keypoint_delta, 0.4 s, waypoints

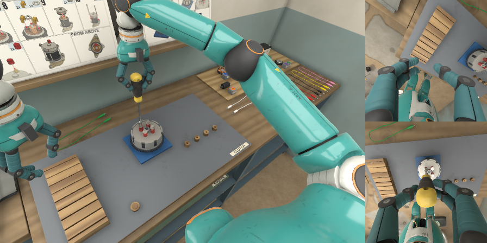R -108 380 503, 0 100 0, 81 0 59, 25, tips 0 -22 145, 12 21 146, -12 19 147. L -272 400 231, 0 100 0, 39 0 92, 30, tips 0 24 145, 12 -23 147, -12 -23 147. Base. Camera 692, 7 73 68, 100 -9 0

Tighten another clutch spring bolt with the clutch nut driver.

R500499501507500536493500466t500511496i500492498m500491497 L500500500498500495502500504t500500500i500501500
